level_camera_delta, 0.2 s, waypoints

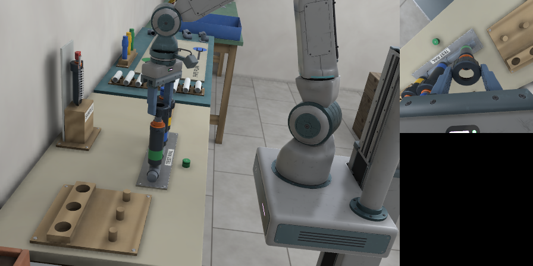R -54 433 1013, 1 100 -1, -54 -1 -84, 53. Camera 1469, 5 44 90, 99 -12 0

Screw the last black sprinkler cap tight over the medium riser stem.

R499509499500500500494
